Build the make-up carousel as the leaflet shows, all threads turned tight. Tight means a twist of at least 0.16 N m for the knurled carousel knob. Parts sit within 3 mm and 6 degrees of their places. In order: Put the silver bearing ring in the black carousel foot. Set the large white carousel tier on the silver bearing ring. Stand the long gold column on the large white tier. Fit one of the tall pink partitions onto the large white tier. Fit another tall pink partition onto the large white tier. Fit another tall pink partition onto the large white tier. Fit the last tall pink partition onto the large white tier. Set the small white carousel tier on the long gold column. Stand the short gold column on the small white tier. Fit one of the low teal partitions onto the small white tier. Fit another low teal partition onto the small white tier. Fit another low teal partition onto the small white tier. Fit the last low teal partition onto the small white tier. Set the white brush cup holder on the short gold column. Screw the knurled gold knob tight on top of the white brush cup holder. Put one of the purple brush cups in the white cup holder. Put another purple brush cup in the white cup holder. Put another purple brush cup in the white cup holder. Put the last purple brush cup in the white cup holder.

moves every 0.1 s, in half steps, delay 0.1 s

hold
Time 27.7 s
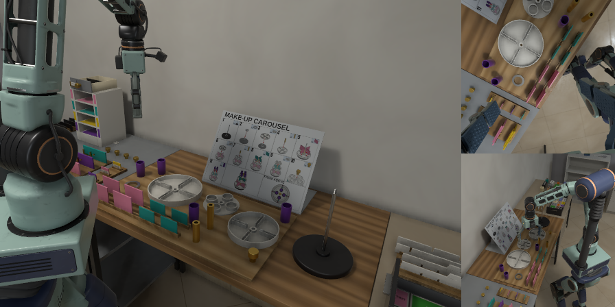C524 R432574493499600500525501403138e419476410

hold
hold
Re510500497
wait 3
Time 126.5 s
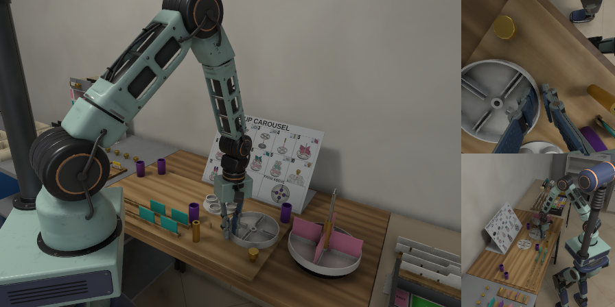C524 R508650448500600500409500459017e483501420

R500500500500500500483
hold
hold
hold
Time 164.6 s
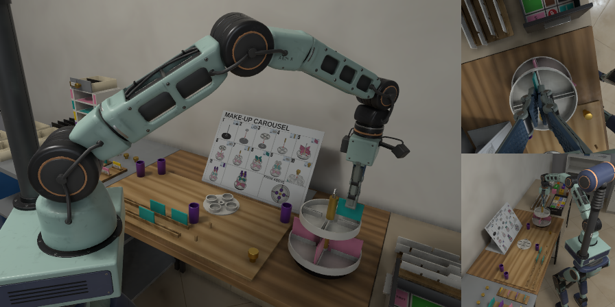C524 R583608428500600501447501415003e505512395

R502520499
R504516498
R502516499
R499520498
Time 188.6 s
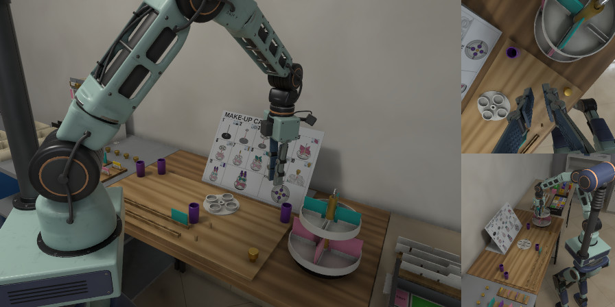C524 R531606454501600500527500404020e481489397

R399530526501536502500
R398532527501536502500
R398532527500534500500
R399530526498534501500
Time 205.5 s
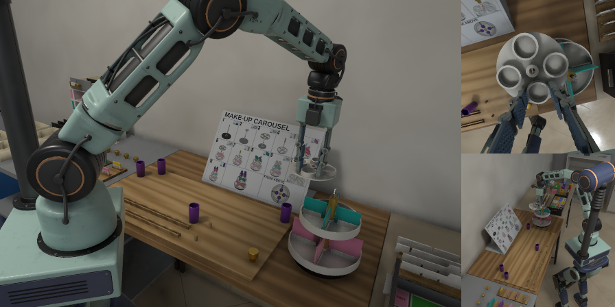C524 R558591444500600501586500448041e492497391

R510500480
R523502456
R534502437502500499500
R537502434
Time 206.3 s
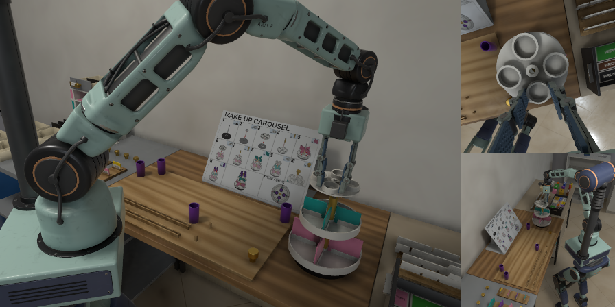C524 R569593425500600502586501448041e495498382

R501522497
R500522500
R500522500
R498518501
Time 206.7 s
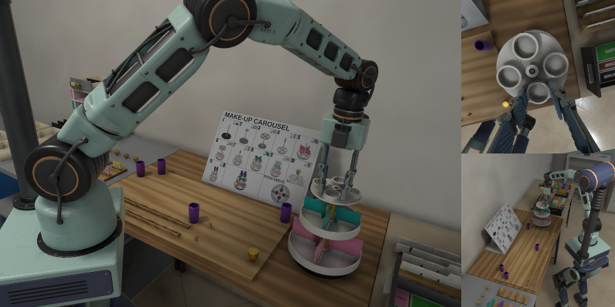C524 R569598424500600501586500448041e497500382

R498510501
R500504500
hold
hold
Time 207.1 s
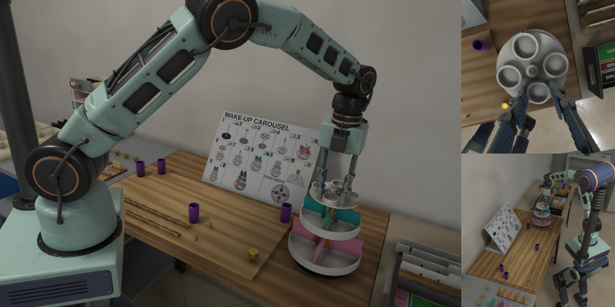C524 R569600424500600501586500448041e497500382

R500508500
R500516500
R500512500
hold
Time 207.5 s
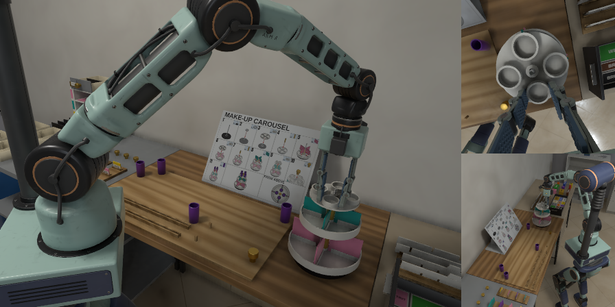C524 R569602424501600501586500448041e498500382

hold
R498502501500498500514
hold
hold
hold
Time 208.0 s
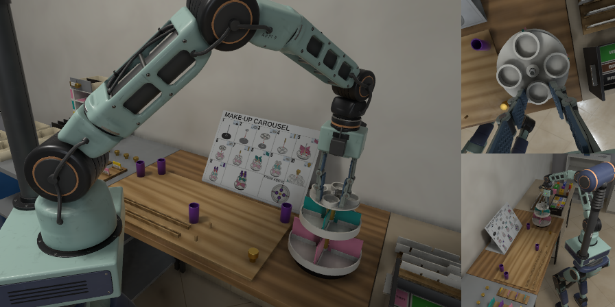C524 R569602424501600501586500449055e497500382

hold
R498480501
R494456501500498500500
R473444504500488500500
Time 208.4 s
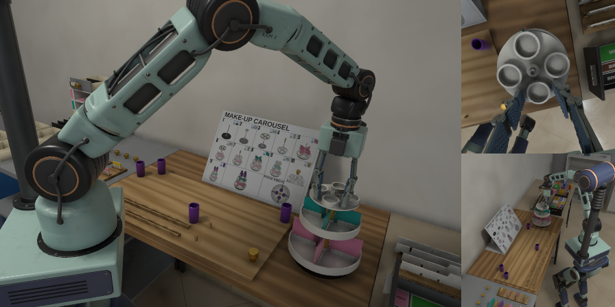C524 R568599425501600501586500449056e496499382

R449450505498476501500
R427478504498470501500e454460482
R415514499500470500500
R411542494501468502500
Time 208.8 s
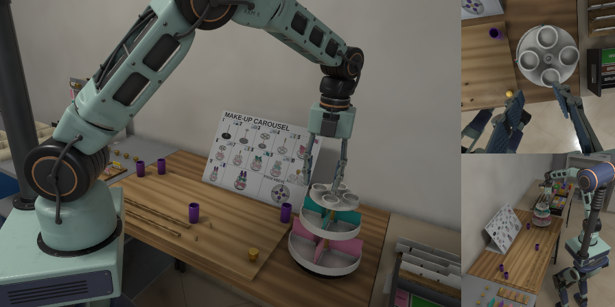C524 R556592425501600501594499465056e486490379

R413554495499466503500
R423566497499466503500
R433576499501468502500
R444584498500468500500
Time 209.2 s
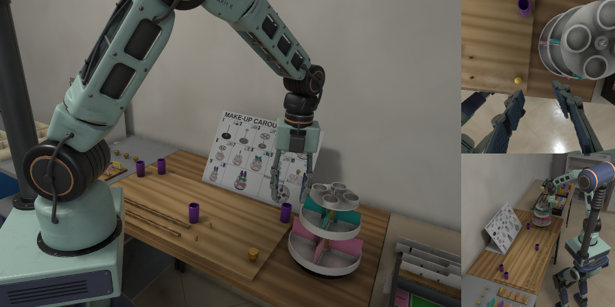C524 R538605424500600501599500490056e481487377

R451590499498468501500
R455590499498470501500
R456590501500470500500
R462572500500474500500
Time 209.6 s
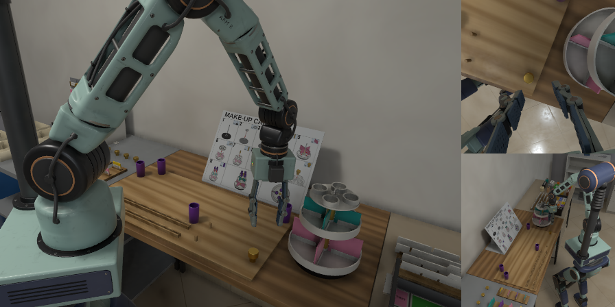C524 R527625424500600500599500514056e488492380

R473550500501482502500
R487526500500490500500
R496508500
R498500501500500500500
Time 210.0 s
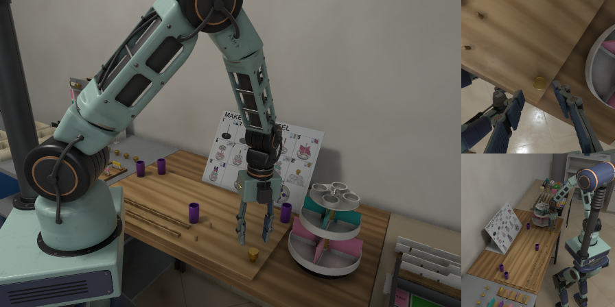C524 R523634424500600500597500526056e491494382

hold
R502502499500500500494
R502522504
R503544507
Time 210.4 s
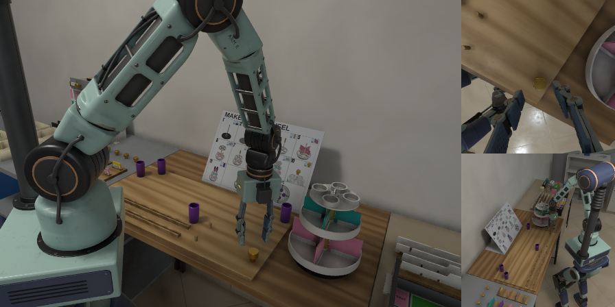C524 R523635424500600500597500525051e492495383

R503554507
R501550502
R500530500
R500510500
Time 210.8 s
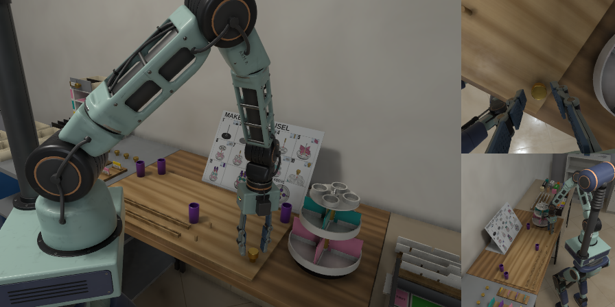C524 R523646425500600500597500525050e498501387

hold
hold
R500500500500500500460
R500500500500500500460
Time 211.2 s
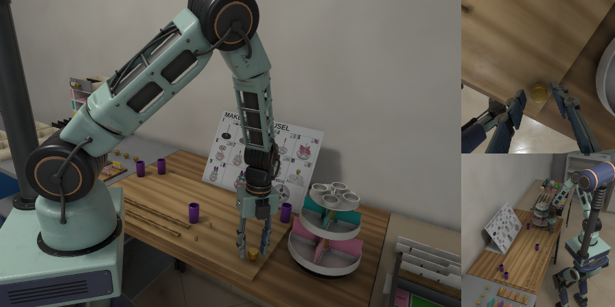C524 R523646425500600500597500525049e498501387

R500500500500500500460
R500500500500500500460
R500500500500500500470
hold
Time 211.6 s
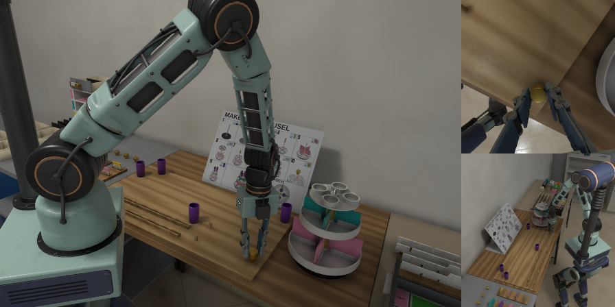C524 R523646425500600500597500525028e498501387

R500498500
R502480499
R503456501500498500500
R510440497500486500500
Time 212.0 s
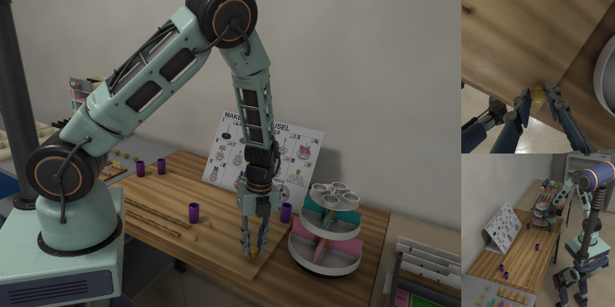C524 R523641425501600500597499526028e495498385

R519436498501474502500
R525432497501468502500
R526432499500466500500
R526430499500466500500
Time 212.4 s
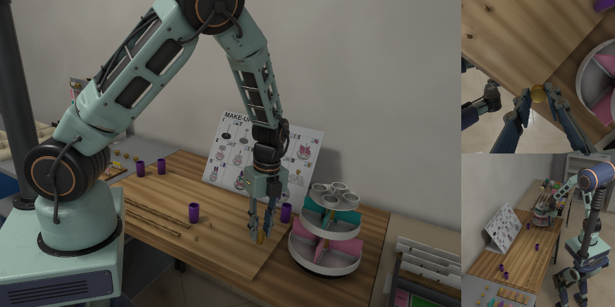C524 R528626424500600500588499547028e490493377

R526430499500466500500e484490466
R530430499500466500500e487492468
R533434500500466500500
R537436502501464502500
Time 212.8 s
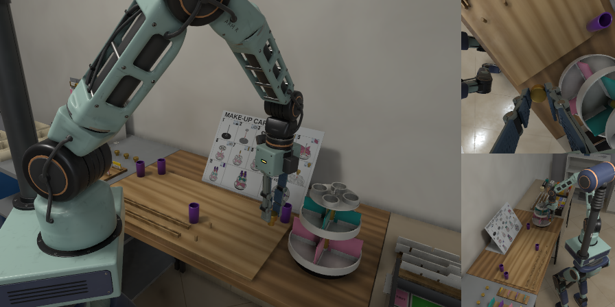C524 R534611424500600501573499568028e486491370

R539438503500464500500
R543442506500466500500
R546444509500466500500
R551452509498464501500
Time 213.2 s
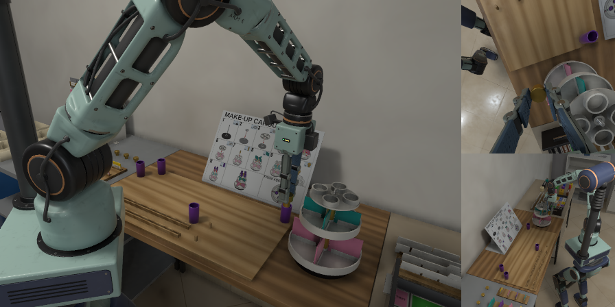C524 R543598425500600501552499585028e488492367

R556456511500464500500
R560464514500466500500
R562474514500466500500
R566484517500464500500
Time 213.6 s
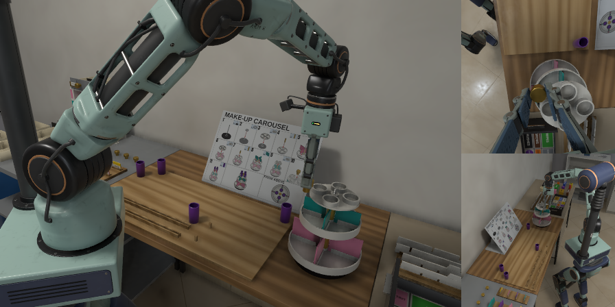C524 R556589428499600501527500596028e496499369

R566490517500466500500
R555496513501474497500
R541498511501480497500
R521498508
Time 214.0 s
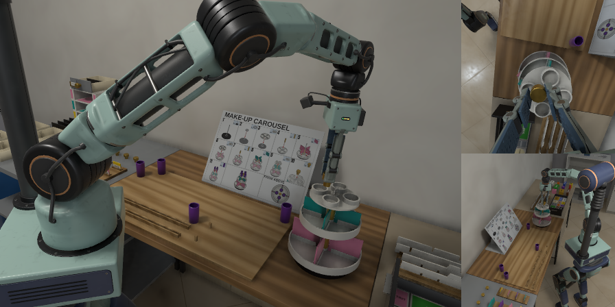C524 R568588431499600501506499600028e504507373

R508500503499496498500
hold
hold
R515506504
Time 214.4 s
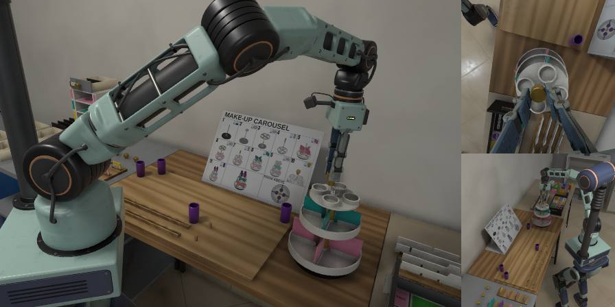C524 R569588432499600501504499600028e504508374

R528512509
R523518507
R508520503
R500518500
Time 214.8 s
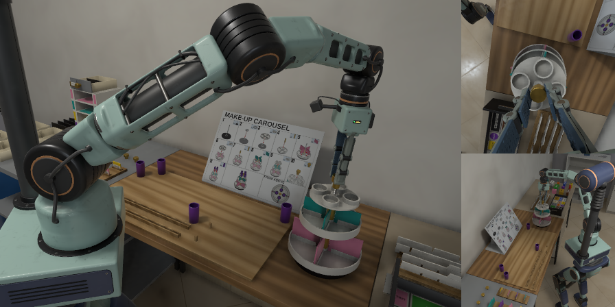C524 R573591433499600501504500600028e507512376

R500516500
hold
R500504500
hold
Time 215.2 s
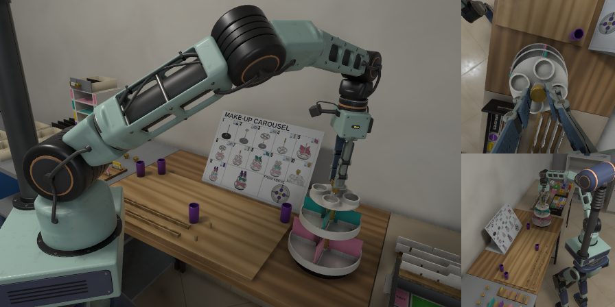C524 R573593433499600500504500600028e508512376

hold
R501504502500544500500
R501504502500588500500e494492510
R501502502500604500500
R501502502500606500500
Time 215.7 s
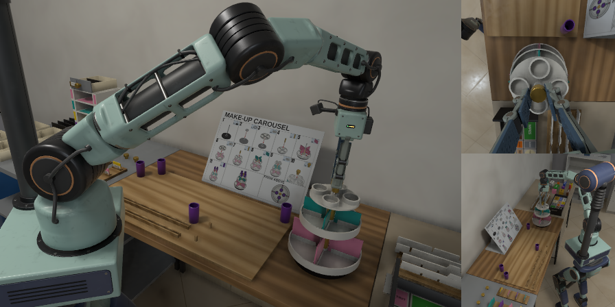C524 R574593433499600501544500590028e507511378

R501502502499608498500
R501502502499604498500
R501502502500604500500
R501502502500604500500
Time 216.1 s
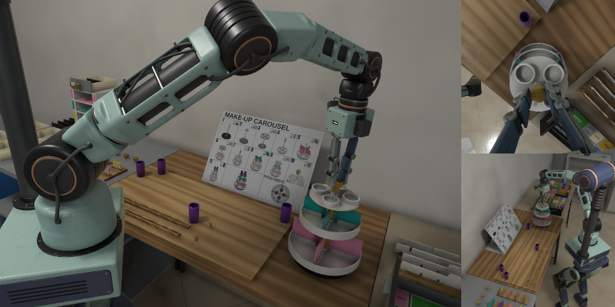C524 R574593433499600501595500530028e504508383

R501502502499606498500
R501502502500606500500e493494517
R501502502500606500500
R501502502499606498500
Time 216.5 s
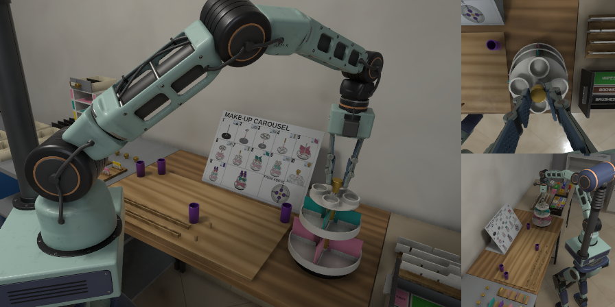C524 R574594433499600501588501452028e502506387

R501502502498606501500
R501502502498606501500
R501502502497604499500
R500502500499604498500
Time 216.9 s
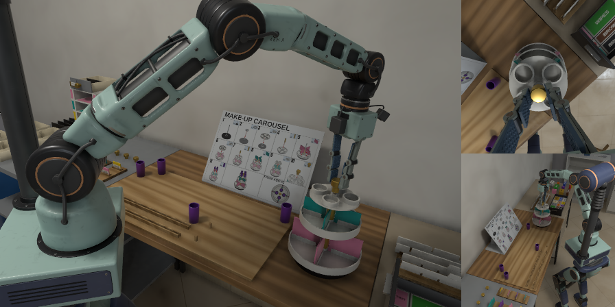C524 R574594433499600501527501404028e500504392

R500502500499604498500e492494515
R500502500498604501500
R500502500498606501500
R500502500498604501500
